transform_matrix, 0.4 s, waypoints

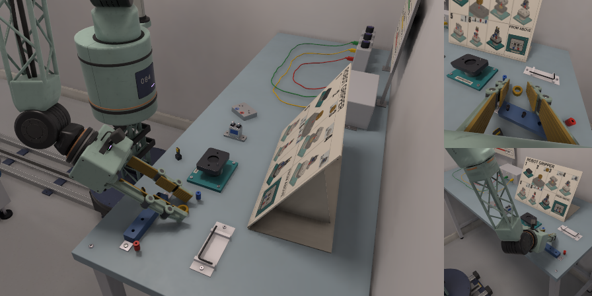R 620 -571 33, 79 23 -57, 28 -96 0, 52. Camera 928 -1038 629, -31 73 -61, 91 41 2
matrix: 0.551 0.283 0.785 0.620 0.159 -0.959 0.234 -0.571 0.819 -0.004 -0.573 0.033; gripper: 0.052

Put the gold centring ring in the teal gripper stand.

matrix: 0.549 0.279 0.788 0.619 0.164 -0.960 0.226 -0.571 0.819 0.005 -0.573 0.033; gripper: 0.020
